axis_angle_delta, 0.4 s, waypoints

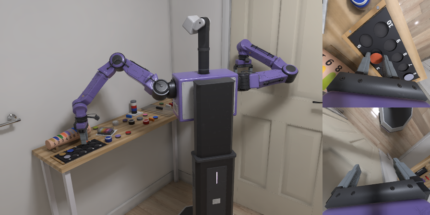R 322 -368 279, 0 0 -100, 0 100 0, 94. L 135 700 41, 0 0 -100, -99 14 0, 35. Base. Camera -1455 510 756, 93 -16 -33, -19 -98 -5

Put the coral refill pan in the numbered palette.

right position: 0.0 0.0 0.0
left position: 0.1 -0.2 -0.9; rotation: -0.13 -0.66 0.74 0.1; gripper: 2.9
base: 0.0 0.0 0.0
